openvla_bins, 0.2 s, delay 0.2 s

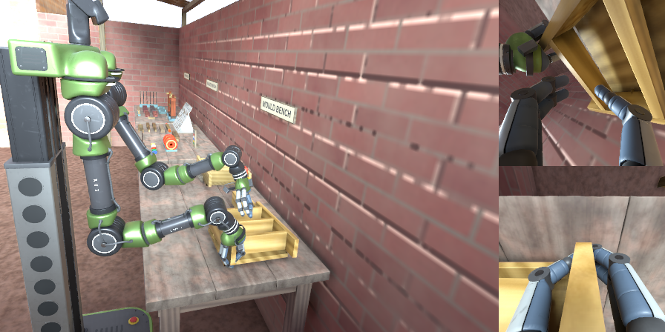R -67 353 1147, -9 94 34, -90 6 -42, 0, tips 0 -4 142, 12 0 143, -12 0 144. L -7 185 1247, 17 92 -37, 35 29 89, 38, tips 0 28 145, 12 -27 146, -12 -27 147. Base. Camera 745, 8 -95 -31

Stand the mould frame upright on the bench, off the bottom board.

128 128 128 128 128 128 1 128 128 128 128 128 128 128 128 128 128 127 130 114 103 123 77 128 128 128 128 128 128 128 128 128 128 128 128
